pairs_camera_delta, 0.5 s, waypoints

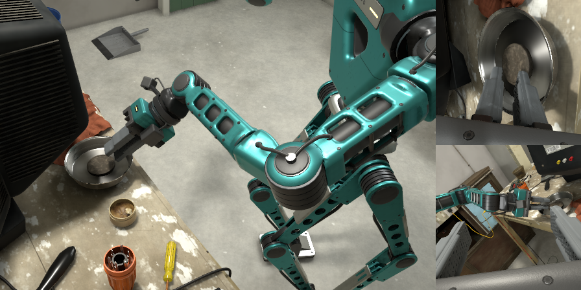R -145 -370 1025, 0 75 -66, -95 21 24, 94. L -213 12 908, -78 57 27, 56 44 70, 17. Camera 721, 8 -71 -70

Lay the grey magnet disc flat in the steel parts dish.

L: position x=+2 y=-9 z=-8 rotation rx=+0.0 ry=+0.0 rz=-0.1
